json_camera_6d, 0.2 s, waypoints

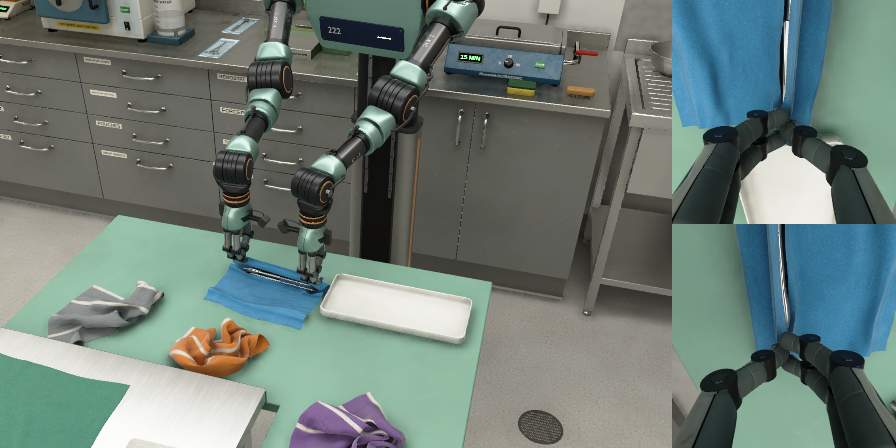R -224 72 1676, -1 83 55, -42 50 -76, 0, tips 0 -4 146, 12 4 147, -12 4 147. L -51 118 1610, -1 84 55, 42 -50 76, 0, tips 0 5 146, 12 -4 147, -12 -5 147. Base. Camera 1884, 1 -84 -55
{"right": {"position": [-0.224, 0.072, 1.676], "rotation": [0.907, 0.239, -0.347, -0.421, 0.497, -0.759], "gripper": 0.000, "thumb": [0.000, -0.004, 0.146], "index": [0.012, 0.004, 0.147], "middle": [-0.012, 0.004, 0.147]}, "left": {"position": [-0.051, 0.118, 1.610], "rotation": [-0.909, -0.236, 0.344, 0.417, -0.497, 0.761], "gripper": 0.000, "thumb": [0.000, 0.005, 0.146], "index": [0.012, -0.004, 0.147], "middle": [-0.012, -0.005, 0.147]}, "base": [0.000, 0.000, 0.000]}

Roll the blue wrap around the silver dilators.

{"right": {"position": [-0.224, 0.072, 1.676], "rotation": [0.907, 0.240, -0.347, -0.422, 0.495, -0.760], "gripper": 0.000, "thumb": [0.000, 0.022, 0.128], "index": [0.012, -0.018, 0.135], "middle": [-0.012, -0.016, 0.135]}, "left": {"position": [-0.050, 0.118, 1.609], "rotation": [-0.909, -0.235, 0.344, 0.417, -0.494, 0.763], "gripper": 0.000, "thumb": [0.000, -0.023, 0.128], "index": [0.012, 0.017, 0.135], "middle": [-0.012, 0.017, 0.135]}, "base": [0.001, 0.000, 0.000]}
